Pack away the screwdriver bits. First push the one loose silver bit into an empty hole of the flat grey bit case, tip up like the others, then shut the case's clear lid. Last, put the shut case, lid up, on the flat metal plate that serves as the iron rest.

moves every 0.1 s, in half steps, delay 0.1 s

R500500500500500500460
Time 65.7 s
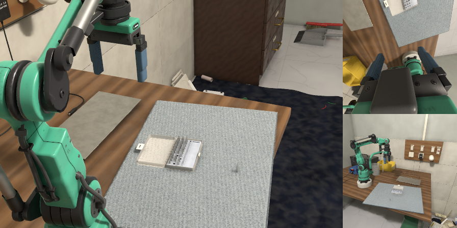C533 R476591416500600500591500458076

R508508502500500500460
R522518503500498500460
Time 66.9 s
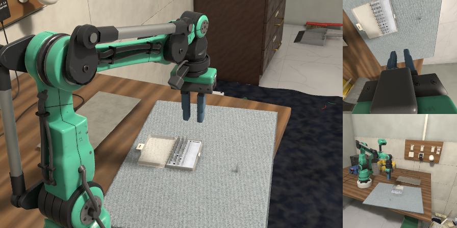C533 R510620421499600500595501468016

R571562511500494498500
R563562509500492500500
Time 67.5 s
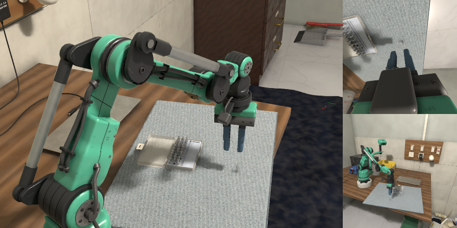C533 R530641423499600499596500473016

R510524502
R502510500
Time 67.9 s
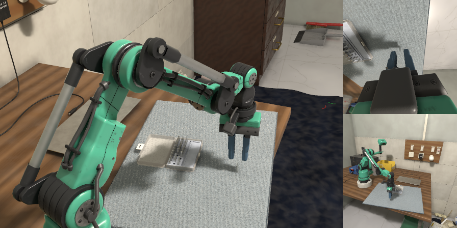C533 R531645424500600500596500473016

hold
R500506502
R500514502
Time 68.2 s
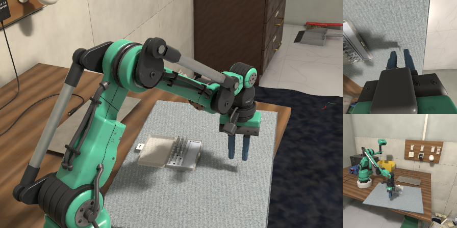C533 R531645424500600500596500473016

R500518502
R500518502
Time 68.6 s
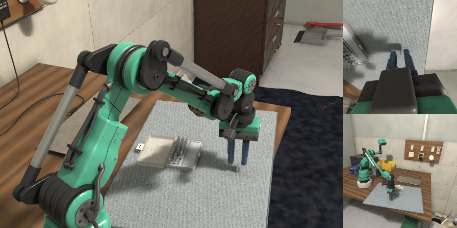C533 R531649424500600500596500473016

hold
hold
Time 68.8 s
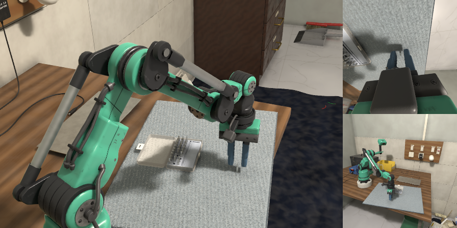C533 R531650424500600500596500473016

R500500500500500500484
hold
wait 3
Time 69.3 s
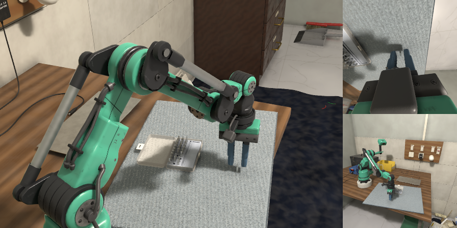C533 R531650424500600500596500473012

hold
hold
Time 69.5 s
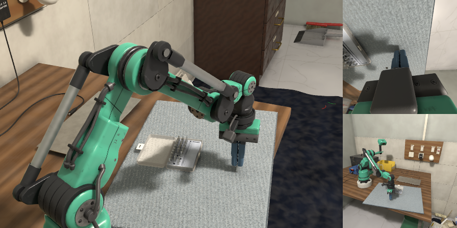C533 R531650424500600500596500473001

hold
R500480500
R496460501
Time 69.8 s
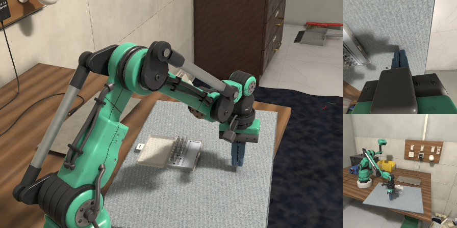C533 R531649424500600500596500473001

R474456509
R449464518
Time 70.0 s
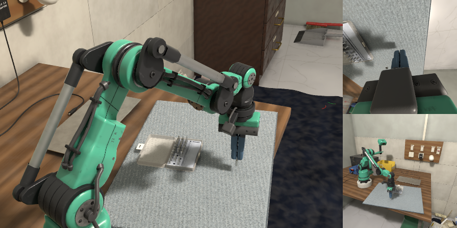C533 R530644424500600500596500473001

R423480524
R405494531
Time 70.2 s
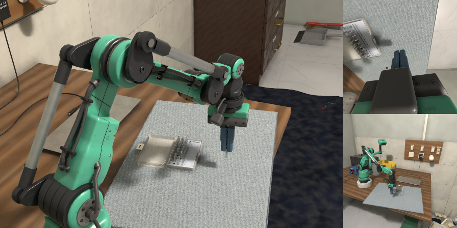C533 R524641427500600500596500473001

R405500531
R418502528502498500500
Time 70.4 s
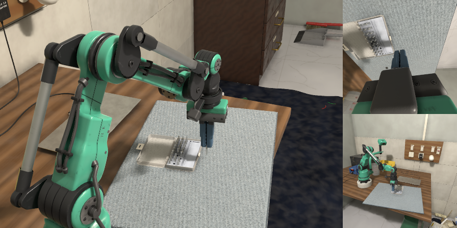C533 R513640430500600499596500473001

R443510518
R465514511500500500500
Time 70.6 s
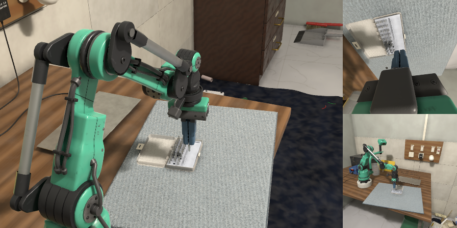C533 R505641433500600500597500474001

R485510505
R493504503
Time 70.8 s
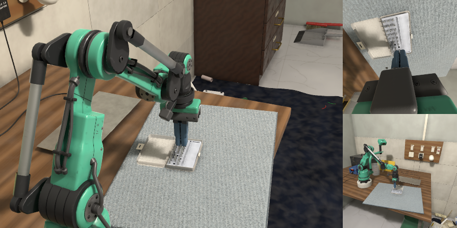C533 R502642434500600500596500474001

hold
R500500500
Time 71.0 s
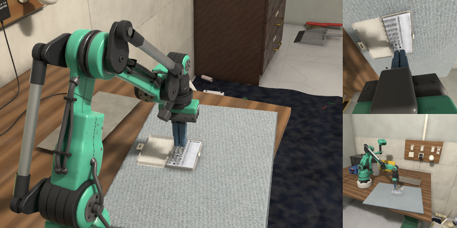C533 R502643434500600500596500474001

hold
R502506498
R500512498
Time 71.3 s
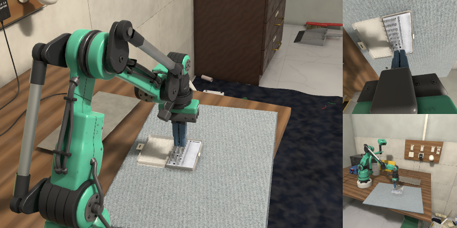C533 R502643434500600500596500474001

R500514500
R500512500
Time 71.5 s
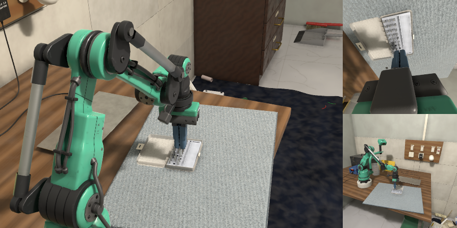C533 R502644434500600500596500474001

R500510500
hold
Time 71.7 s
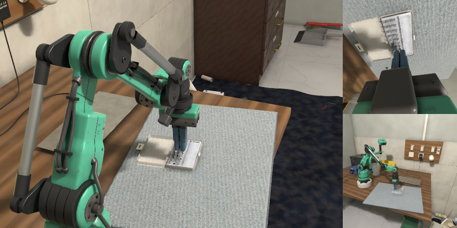C533 R502645434500600500596500474001

hold
hold
R500504500502500500500
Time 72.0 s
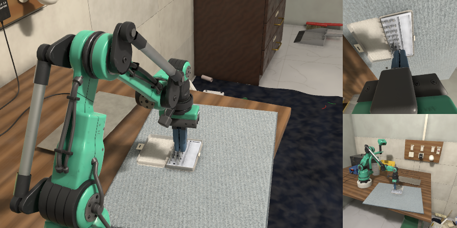C533 R502646434500600500596500474001

R500506500
R500506500
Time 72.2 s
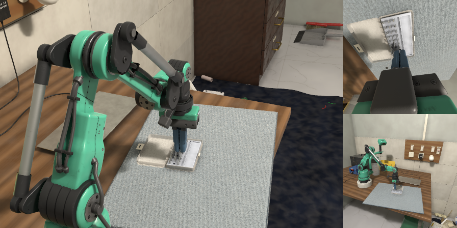C533 R502646434500600501596500474001

R500504500
R500504500
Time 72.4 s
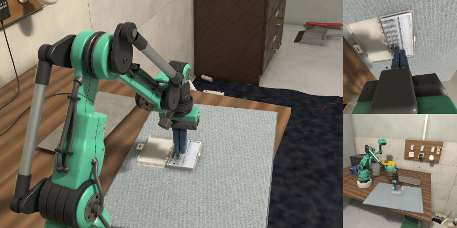C533 R502647434500600501596500474001

R500506500
hold
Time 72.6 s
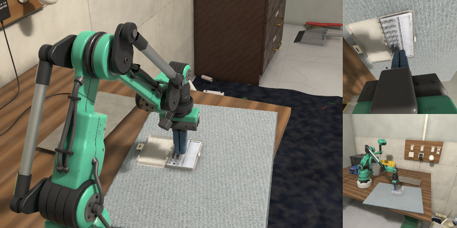C533 R502647434500600501596500474001

hold
hold
R500500500502500500513
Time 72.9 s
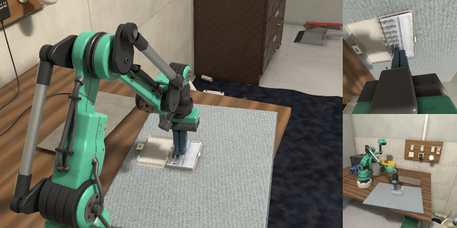C533 R502648434500600501596500474001

hold
hold
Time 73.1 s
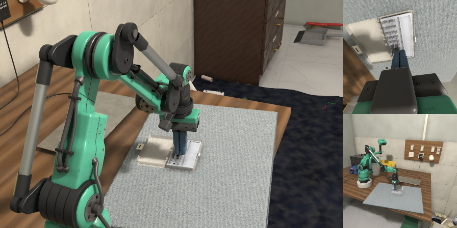C533 R502648434500600502596501474001

hold
hold
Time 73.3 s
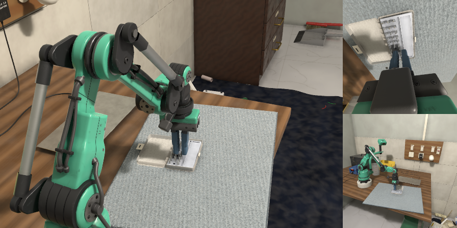C533 R502648434500600502596501474014

hold
R500496500498500500500
R498490502
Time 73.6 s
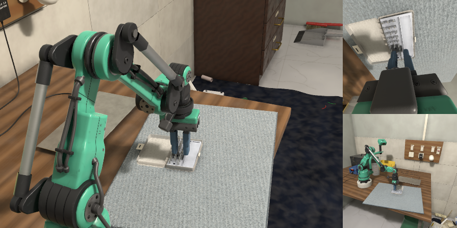C533 R502648434500600502596501474014

R490490500498500500500
R482496498
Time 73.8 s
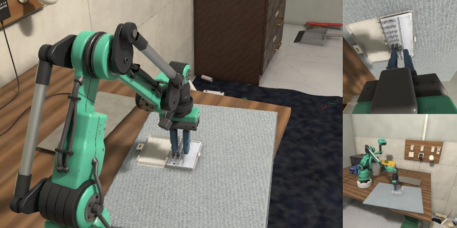C533 R502647434500600501596500474014

R484504499
R490508500
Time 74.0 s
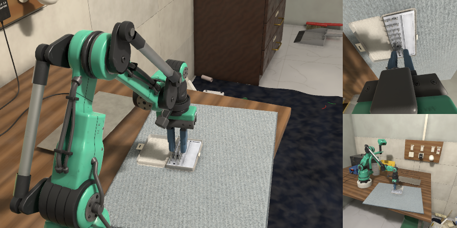C533 R500646434500600500596500474014

R498510502
R500510500
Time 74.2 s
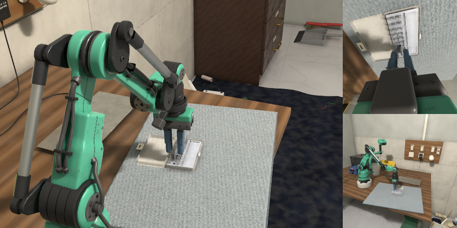C533 R499647434500600500596500474014

R500508500
hold
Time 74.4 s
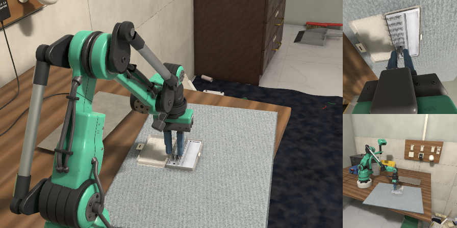C533 R499648434500600500596500474014

hold
R495490503500500500540
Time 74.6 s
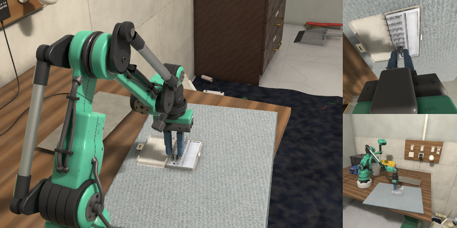C533 R499648434500600500596500474014

R488476508498500498540
R479478514495500485540
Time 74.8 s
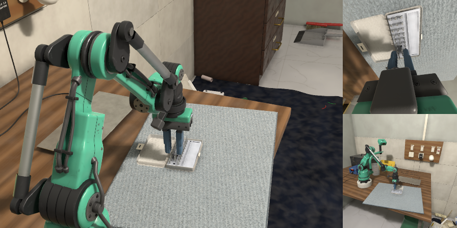C533 R498647434500600500596500474014

R471488520492500472540
R464492525491500465540
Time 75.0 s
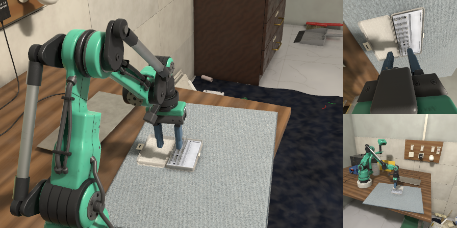C533 R495645436508600498596492474041

R459492528491500465524
R459494528491500465500
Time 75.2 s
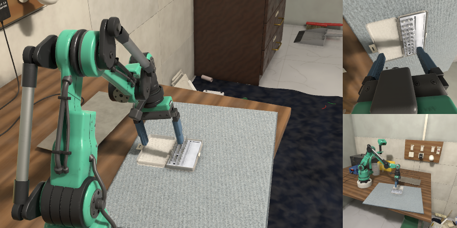C533 R491644439521598494594479474076

R464496523491500467500
R474502517495500476500
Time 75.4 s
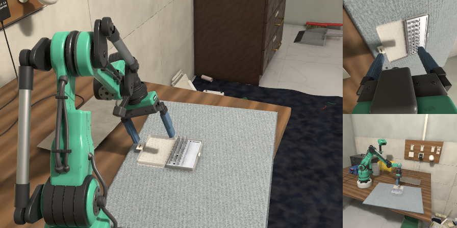C533 R487643442533594491591466475076

R479506514497500487500
R488506508
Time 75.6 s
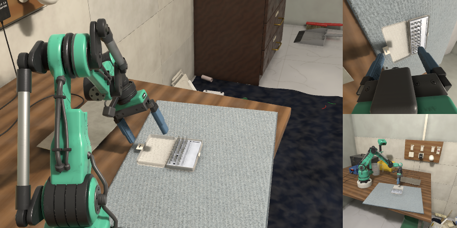C533 R484644443540591489588458476076

hold
hold
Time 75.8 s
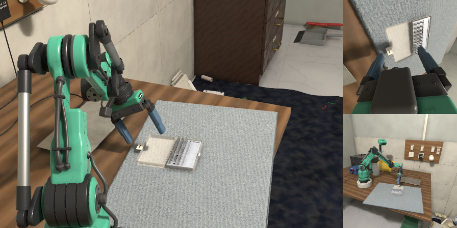C533 R483644444541590489587457476076

hold
R504512499
R509524498
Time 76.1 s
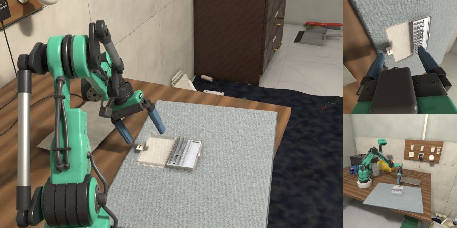C533 R483644444541591489587458476076

R511522496
R511514496
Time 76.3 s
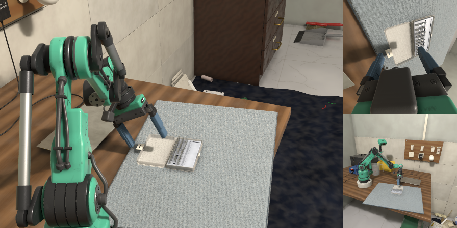C533 R484647444541591489587458476076

R511506498
R511500498
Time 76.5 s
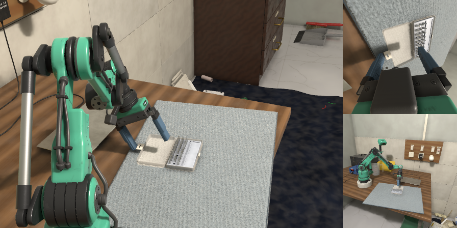C533 R486649443541591489587458476076

R507490497
R502478498
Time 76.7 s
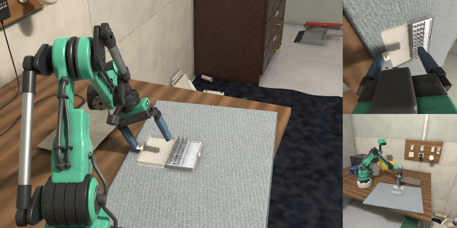C533 R487648443541591489587458476076

R504468499501500504500
R509462498502500509500
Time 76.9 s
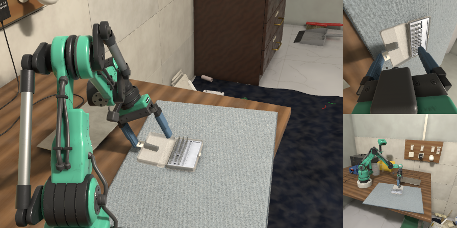C533 R487645443540591489588458476076

R515460495504500511500
R522462494504500511500
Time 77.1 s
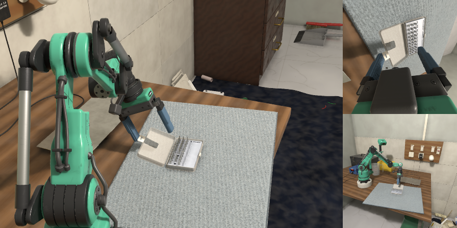C533 R488641443537592490589462476076

R526464493503500513500
R528472492503500513500
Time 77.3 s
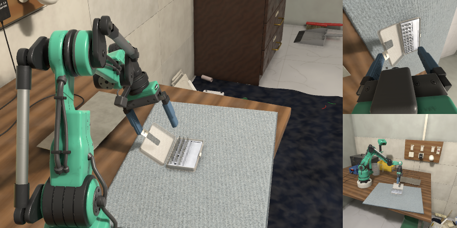C533 R491637442533594491591466475076

R513492497503500513500
R494514501503500513500
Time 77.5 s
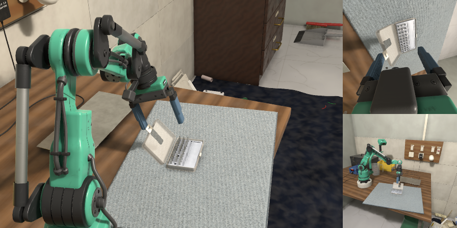C533 R493634441528596492592471474076

R491540502502500509500
R502552500503500507500
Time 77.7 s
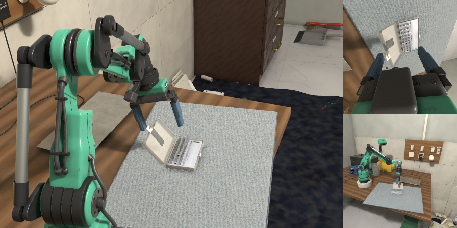C533 R492637441523597493594476474076

R513520497504500511500
R522480492505500515500
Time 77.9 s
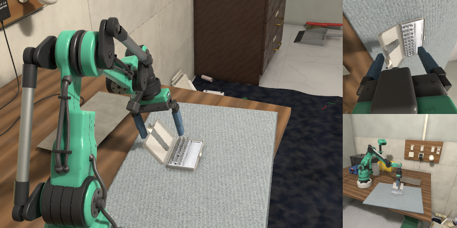C533 R493642441521598494594478474076

R533468491504500519500
R537476490506500522500
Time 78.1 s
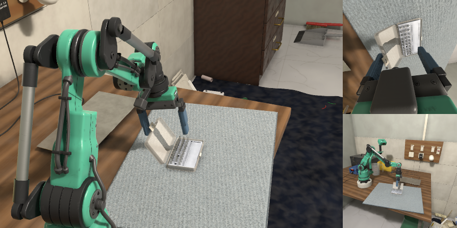C533 R496639440514599496595485474076

R543486489506500520500
R548494486504500517500
